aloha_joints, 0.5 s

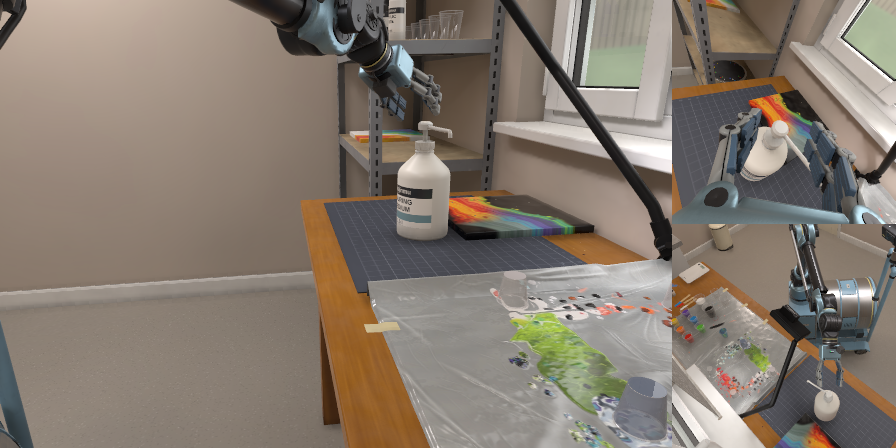R joints -99 23 100 -19 35 11, 161 934 298, 6 84 -55, 98 5 17, 70. Camera 644 48 353, -59 75 -30, 79 62 -2
[-1.726, 0.408, 1.752, -0.340, 0.616, 0.184, 0.59]

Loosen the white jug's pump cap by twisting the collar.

[-1.873, 0.598, 1.667, -0.765, 1.136, 1.059, 0.59]
